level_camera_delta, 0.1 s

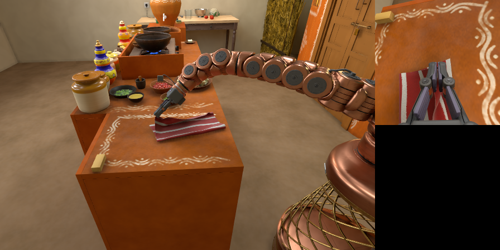R -136 474 818, -69 66 -29, -17 24 96, 2. Camera 1321, -1 55 84, 100 2 0

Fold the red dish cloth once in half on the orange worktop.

R486522509494506503498
